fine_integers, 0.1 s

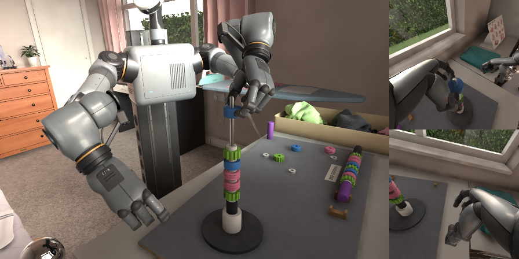R 738 -278 172, -16 39 -91, 98 18 -9, 30, tips 17 14 108, 27 78 109, 6 44 74, -13 40 67. L 709 -62 328, -16 -46 -88, -98 15 11, 19, tips 17 -22 108, 26 -70 109, 6 -45 63, -14 -42 56. Base. Camera 1146 -368 489, -85 40 -34, 44 89 -5
73844,-27824,17172,-17747,-20918,-2790,2960,1674,1450,10796,2679,7764,10914,560,4355,7450,-1309,4007,6680,70936,-6225,32814,17763,-20063,3343,1925,1690,-2179,10754,2607,-6996,10913,560,-4513,6289,-1351,-4223,5633,0,0,0

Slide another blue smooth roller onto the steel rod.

73849,-27826,17163,-17748,-20918,-2788,2963,1682,1374,10795,2641,7761,10918,560,4422,7405,-1326,4006,6692,70873,-6283,28990,17756,-20062,3348,401,1828,-2841,10563,2513,-6331,10715,560,-4521,6291,-1333,-4180,5665,2,1,-3
